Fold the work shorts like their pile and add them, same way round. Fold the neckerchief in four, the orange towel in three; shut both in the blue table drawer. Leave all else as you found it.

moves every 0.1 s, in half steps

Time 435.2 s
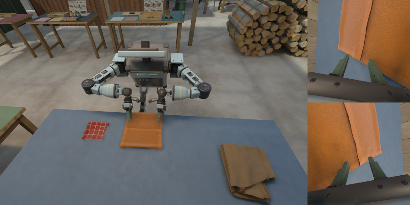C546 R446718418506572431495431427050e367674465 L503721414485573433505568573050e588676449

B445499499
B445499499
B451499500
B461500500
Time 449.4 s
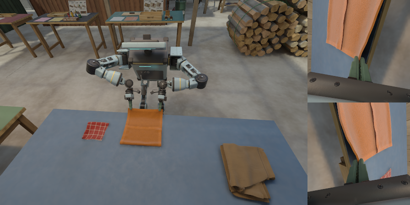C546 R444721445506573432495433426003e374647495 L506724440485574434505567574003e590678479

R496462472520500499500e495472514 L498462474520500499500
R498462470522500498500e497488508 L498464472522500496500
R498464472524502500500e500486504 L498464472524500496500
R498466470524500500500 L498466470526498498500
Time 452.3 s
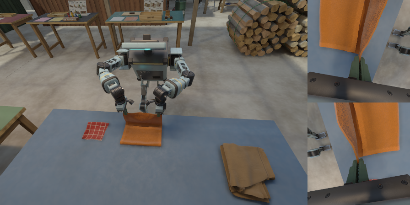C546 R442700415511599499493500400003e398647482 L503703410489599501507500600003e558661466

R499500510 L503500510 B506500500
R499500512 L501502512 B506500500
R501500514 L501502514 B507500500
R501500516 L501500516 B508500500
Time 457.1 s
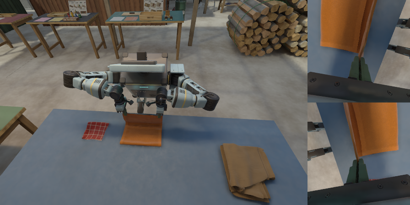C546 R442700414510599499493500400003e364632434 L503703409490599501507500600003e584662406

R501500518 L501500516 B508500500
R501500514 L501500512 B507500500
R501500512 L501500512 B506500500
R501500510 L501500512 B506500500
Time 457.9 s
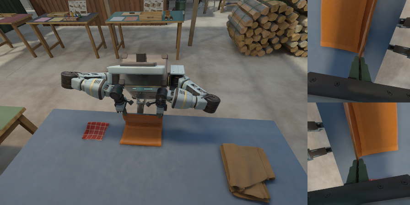C546 R442700414510599499493500400003e363631430 L504703408490599501507500600003e584662401

B501500500
hold
hold
hold
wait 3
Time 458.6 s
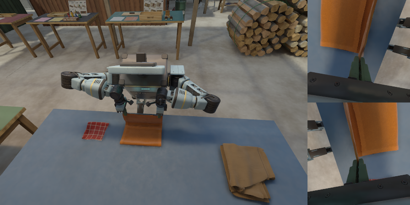C546 R442700414510599499493500400003e363631429 L503703408490599501507500600003e583662401

R499496492504500500500 L499494492504500500500
R499490482510500499500e495518490 L499490484510500499500
R498488470516500499500e499532480 L496486476516500499500
R497488462520500499500e504530478 L496486468520500499500
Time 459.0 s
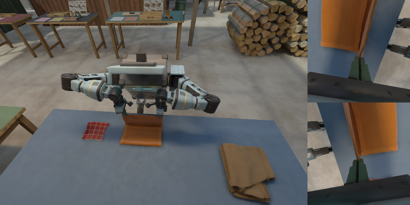C546 R442698410511599506493506400003e363635427 L503701405490599508507493600003e583662401

R495492458522500498500 L495490462522500498500
R495496458524500498500 L497496460522500498500
R497506460524500498500 L497504460522500498500
R497514460522500498500 L495512462522500496500
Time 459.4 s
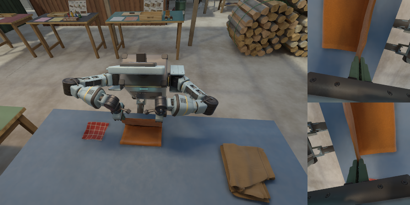C546 R441697401513597523494524403003e365640422 L502700397491597524507477597003e580664399

R495518462522500500500 L495518464522498496500
R495522462520500501500 L495520464522498498500
R495524464520500499500 L496522466522500498500
R496526466522500498500 L496524466520500499500e473504488
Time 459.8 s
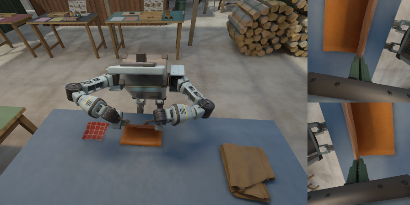C546 R440701394513592536494537407003e370646416 L502704390492592538506462592003e574669396

R496528466520500499500e530522474 L496528466520500497500e475494490
R496530468518500499500e532514476 L498528468520500499500e471502488
R496532470518500499500e532520478 L498530470518500499500e471514490
R496536474518500501500 L496534472518500499500e467512488
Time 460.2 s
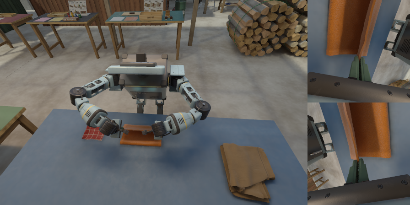C546 R439708386514585551495552415003e377651410 L501711382493585553506448585003e568670394

R496536476518500501500 L496536474520500499500e467506490
R496536476518500499500 L498536476518500499500e463512489
R496540478518500499500 L499538480516500497500e467520492
R497542482516500499500 L497540482516500497500e463518493
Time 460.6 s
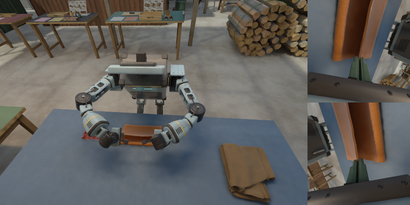C546 R438716381515576563495564423003e384659405 L500720377494577564505437577003e561672391

R497542486514500499500 L499540484514500499500e465512493
R499542488510500499500 L499540488512500499500e468514494
R500536494508500501500 L499536492508500499500
R500526496 L500526496504500500500
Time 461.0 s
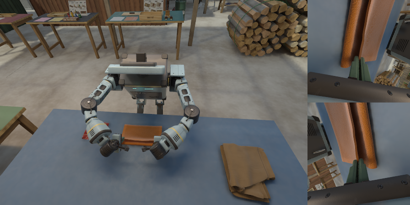C546 R438725378515571569495570429003e390667403 L500727374494571570505430571003e554676390

L500514500
R498504500
hold
hold
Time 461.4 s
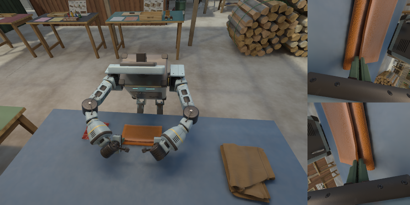C546 R438727378515571569495570429003e391668403 L500730374494571570505430571003e554677390

R500498502500500498509 L502496502502500500510
R500494506502500498519 L502494504502500500519
R500492506 L500492506
R502492504500500500504 L500492504500500500505
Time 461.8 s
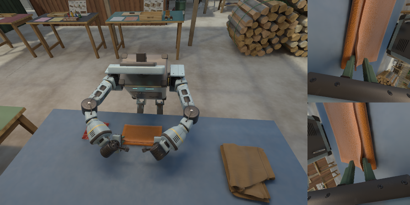C546 R438726379516570570496571430022e390668403 L500729374494570571505429570022e554677390

R501492492494500500500 L499494490494500500500
R498494476488500501500 L498496476488500501500
R498496466482500501500 L498496466484500501500
R497496464478500502500 L497494464480500501500
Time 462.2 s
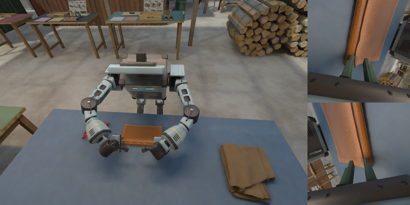C546 R437725375515575564495565424024e390665403 L500728370494575566505435576024e554675390

R496488472478500502500 L500488474478500502500
R491480487480500501507 L505480488478500502507
R485470493476500502500 L509470491474500504500e538464505
R480462495468500500500 L513460491468500504507e555456514
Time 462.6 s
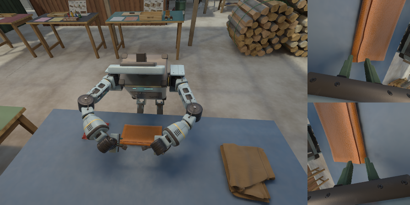C546 R436721371514585550494551414031e385659405 L501724366493586551506449586031e559669391

R476456500464502499500 L520456497466500506500e566460519
R472456506464502497505 L526454502467500508503e568462523
R471456512466500496500 L531454506465498509500
R467456516466500496503 L533454512465498509503
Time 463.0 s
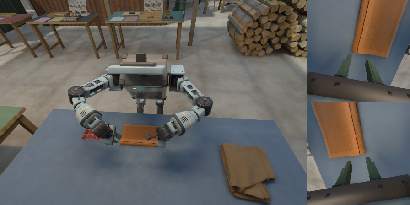C546 R431712371516595528494529405036e371649415 L505715366489595530507470595037e574661396

R467462518466502496500 L533460516467500508500
R467464518466502496500e438476563 L529460518466500506500
R467468518468500498500e446478562 L527466518466500506500
R469472520470500500500 L525472518466500504500
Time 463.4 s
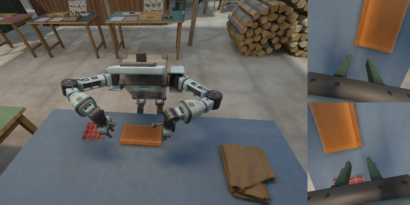C546 R423704375518598502493503400039e357644428 L512706369484599504507497600040e589657405

R472474524470500502500 L526474520464500505500
R472476528472500502500e454510556 L524476524464500503500e547490545
R474478532472500502500e454522555 L524478528466500502500e546490547
R474482532474500502500e460522555 L522482528466500502500e543496545
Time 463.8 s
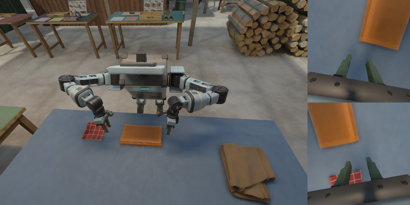C546 R417698382516596477493478403039e347646441 L518699375481595474506527596040e600655415

R480486526478500502500e469522544 L518488523472502502500
R487490519484500501500 L511492517480502503500
R493496509 L505496510
R498500502498500500500
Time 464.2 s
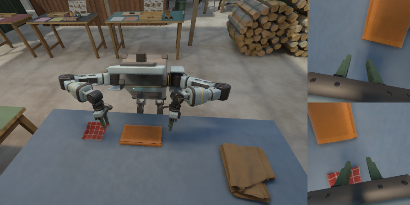C546 R413696386515593465493466406039e342649448 L521697379479589460506542590040e605655421

hold
hold
hold
hold
L500502500
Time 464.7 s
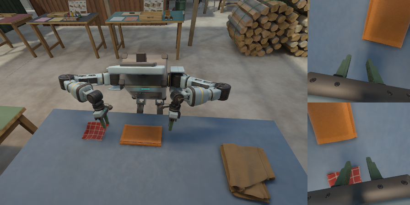C546 R413696386515593465494466406039e342649448 L521697379480589460506542591040e605655421

hold
hold
hold
B498499500
B492495500
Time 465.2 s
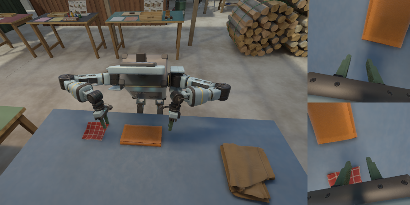C546 R413696387515593465494466406039e342649449 L521698379479590460506541591040e605655421

B483490500
B473485501
B465480501
B458476501
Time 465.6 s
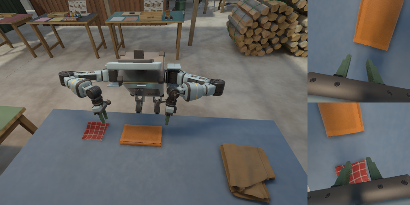C546 R408696397515593466494466406039e336649459 L516697390479590460506541591040e600655432

B452473500
B447470501
B444468501
B442467501
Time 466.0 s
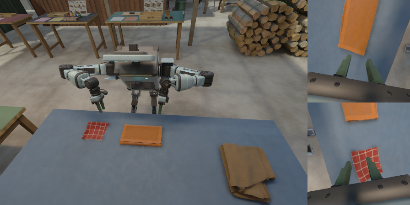C546 R396696424515593465494466406039e326649482 L503697417480589460506542591040e589655456

B441467501
B443467501
B446469501
B450471501
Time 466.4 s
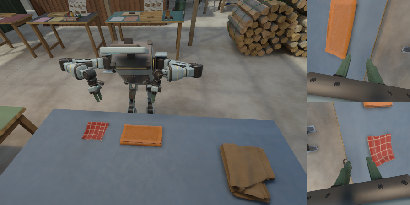C546 R384696450516592465494466406039e313649508 L491697443480589460505542591040e577655483

B455474501
B461478501
B469483500
L502502498 B477487500
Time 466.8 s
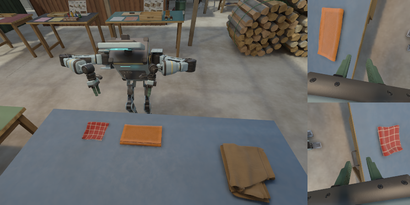C546 R376696466516592465494466406039e305649526 L484697460480589460505542591040e568655501

L502502498500500500500 B486492500
hold
L502502496
hold
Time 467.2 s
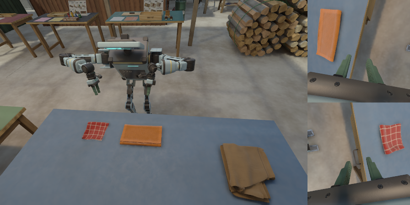C546 R375696468516592465494466406039e303649530 L483697462480589460505542591040e567655505

hold
hold
hold
hold
hold
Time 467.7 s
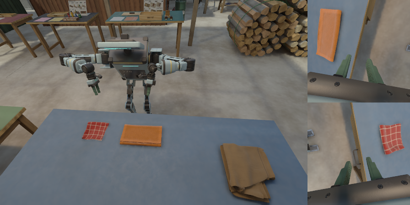C546 R375696468516593465494466406039e303649530 L483697462480589460505542591040e567655505

E490496
E465485
E435472
E415463
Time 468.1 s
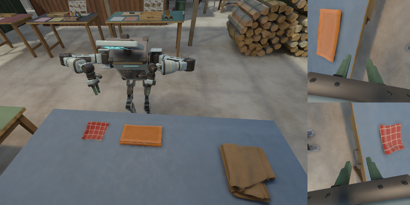C546 R375696468516593465494466406039e303649530 L483697462480589460505542591040e567655505

E415464
E438474
hold
hold
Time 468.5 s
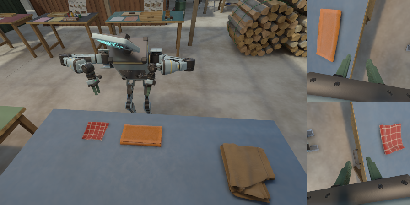C546 R375696468516593465494466406039e303649530 L483697462480589460505542591040e567655505

hold
hold
hold
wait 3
R504502500501500497500
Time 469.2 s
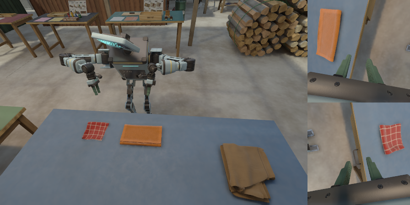C546 R375696468516593465494466406039e303649530 L483697462480589460505542591040e567655505

R509506500502500495500
R514508501502500492500
R522510502503498489500
R526514502504498486500
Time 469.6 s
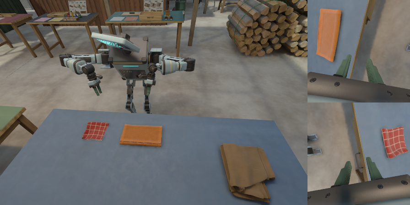C546 R379698469522592468493468405039e303650529 L483697462480589460505542591040e567655505

R530518502505500484500
R536518503506500481500e502524487
R541518505506500478500e501526488
R546520505507500476500e501526488
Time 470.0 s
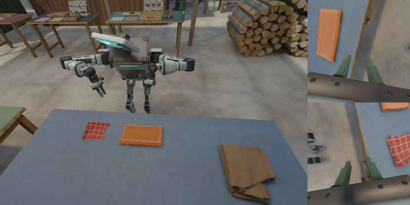C546 R387702469536589472488474404039e303654527 L483697462480589460505542591040e567655505

R549520506510502472500e502530487
R551520506511502469500e500530491
R555518509511504467500e500534491
R555514509513506466500e502540492
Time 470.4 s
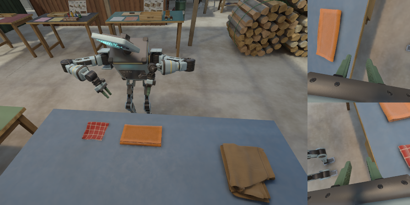C546 R399706471555580478481486403039e304661524 L483697462480589460505542591040e567656505

R555512509514508463500e504542491
R556510506515508460500e502542495
R554508507517510459500e501548497
R552504504518514458500e502552499
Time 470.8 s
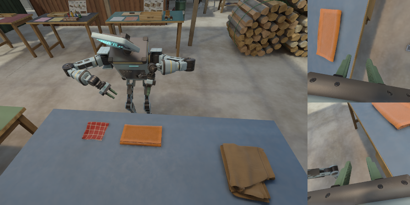C546 R411708472575563482473504404039e304670522 L483697462480589460505542591040e567655505

R547502502520516457500e503550501
R541500496520518457500e502550504
R535498493522520456500e502554508
R528496489522522456500e504554512
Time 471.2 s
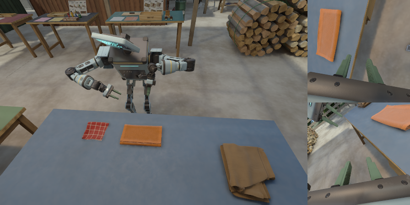C546 R419708471589540478465530411039e305682523 L483697462480589460505542591040e567655505

R520498487522524456500e504554516
R514500483524528455500e503556521
R504504478525530457500
R494508476525532459500
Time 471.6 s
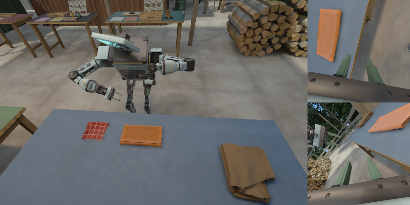C546 R421708466592515463462556427039e306693527 L483697462480589460505542591040e567655505

R485512472525534459500
R476518472526534461500
R467526472526536463500
R461532474525538466500
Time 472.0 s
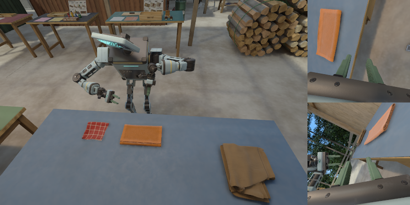C546 R416712461583500444464577447039e307705534 L483697462480589460505542591040e567655505

R453538476526538468500
R447544478525538471500
R442550486524540473500
R438554490525540475500e506530545
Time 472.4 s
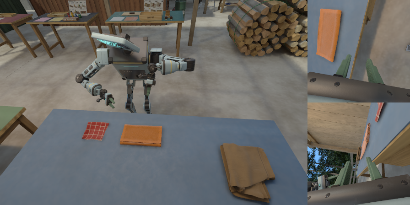C546 R403723456560496420473593476039e308712543 L483697462480589460505542591040e567655505

R436558496524538478500e508530548
R436560503521538480500e506526545
R436560508520538482500e505522543
R437560514519536485500e507518542
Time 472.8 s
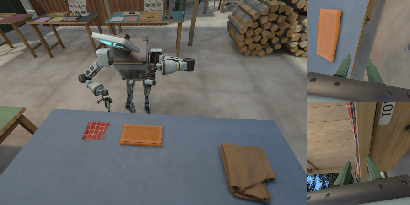C546 R390735457538502408483598495039e309717553 L483697462480589460505542591040e567655505

R437558518518534488500e504514541
R439558522519532490500e505512538
R444554526518530490500e504510537
R449548528514528492500e505508534
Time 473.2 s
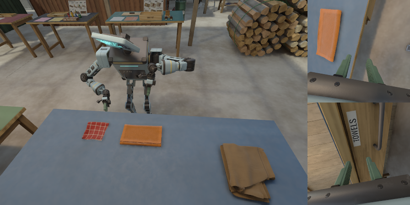C546 R376748463514514402494599514039e310720561 L483697462480589460505542591040e567655505

R453544528513526495500e505506529
R458540527512522496500e504504528
R461534525510520497500e504504525
R468528524510516497500
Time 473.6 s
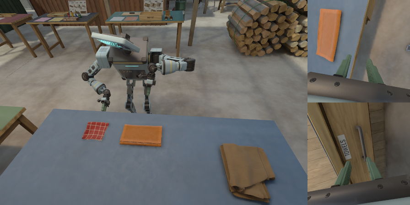C546 R367757468498522403499598522039e311721568 L483697462480589460505542591040e567655505

R475524521508514498500
R481518515504510500500
R487512509504508498500
R492506507
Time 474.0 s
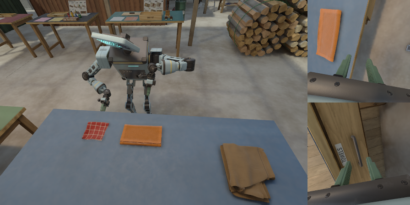C546 R363760471492526404503597526039e311721570 L483697462480589460505542591040e567655505

hold
hold
hold
R501502488
R497502474500500500497
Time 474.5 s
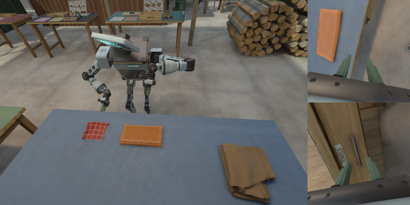C546 R363760471492526404503597526039e311721570 L483697462480589460505542591040e567655505

R497506461
R496508450501500502497
R496510447
R496512450
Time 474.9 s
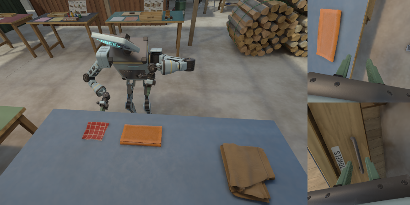C546 R362762461491526404502597526033e314724565 L483697462480589460505542591040e567655505

R496512459
R497508470
R499504485
hold
